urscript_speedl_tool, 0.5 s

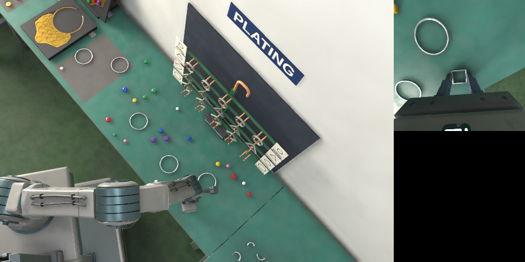R 93 1473 211, 0 100 1, 20 0 -98, 36. Base. Camera 1485, 9 95 30, 100 -9 0

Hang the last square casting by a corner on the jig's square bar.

speedl(in_tool([0.019, -0.021, -0.059, 0.03, 0.34, 0.10]), a=5)
rq_move(198)
set_base([0.000, 0.000, 0.000])
